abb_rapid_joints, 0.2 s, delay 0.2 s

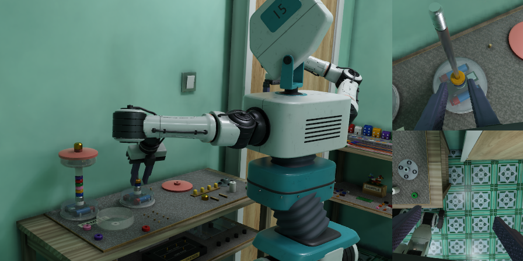R joints 122 58 -93 97 -69 111 -137, 420 -320 316, 0 0 -100, 0 -100 0, 128. L joints 115 78 -126 126 -115 56 -131, 472 322 101, 50 -7 -86, -14 -99 0, 35. Torso joints 362. Base. Camera -855 1059 621, 78 -58 -21, -59 -81 3
T_ROB_R: MoveAbsJ [122.0,58.3,-93.3,97.5,-69.4,111.1,-137.4], vmax, fine, tool0;
T_ROB_R: g_MoveTo 128.0;
T_ROB_L: MoveAbsJ [115.1,77.7,-126.2,126.2,-115.4,55.6,-131.4], vmax, fine, tool0;
T_ROB_L: g_MoveTo 35.5;
Set_torso [361.5];
Set_base [0.0,0.0,0.0];

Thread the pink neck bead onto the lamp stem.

T_ROB_R: MoveAbsJ [122.0,58.3,-93.3,97.5,-69.4,111.1,-137.3], vmax, fine, tool0;
T_ROB_L: MoveAbsJ [112.2,88.6,-125.3,136.7,-129.1,71.2,-104.0], vmax, fine, tool0;
T_ROB_L: g_MoveTo 42.5;
Set_base [-0.1,0.0,0.0];
